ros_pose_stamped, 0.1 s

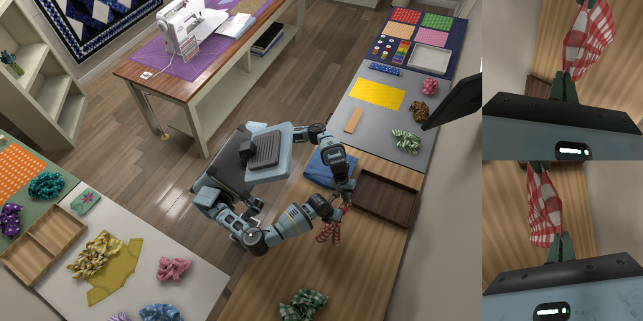R 631 -58 332, 48 24 -85, 88 -9 47, 3. L 637 64 329, 46 -24 -86, -88 -2 -47, 4. Base. Camera 556 -657 1576, -33 46 -82, 87 48 -8
right_pose: {position: {x: 0.6306, y: -0.0579, z: 0.3325}, orientation: {x: 0.690, y: 0.669, z: 0.264, w: 0.083}}
right_gripper: {position: 0.0032}
left_pose: {position: {x: 0.6373, y: 0.0644, z: 0.3290}, orientation: {x: -0.667, y: 0.696, z: -0.253, w: 0.085}}
left_gripper: {position: 0.0036}
base: {forward: 0.0000, left: 0.0000, turn_left: 0.000}

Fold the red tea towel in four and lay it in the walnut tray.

right_pose: {position: {x: 0.6315, y: -0.0574, z: 0.3321}, orientation: {x: 0.691, y: 0.668, z: 0.264, w: 0.083}}
right_gripper: {position: 0.0005}
left_pose: {position: {x: 0.6384, y: 0.0656, z: 0.3284}, orientation: {x: -0.667, y: 0.696, z: -0.253, w: 0.085}}
left_gripper: {position: 0.0000}
base: {forward: 0.0093, left: 0.0139, turn_left: 0.000}
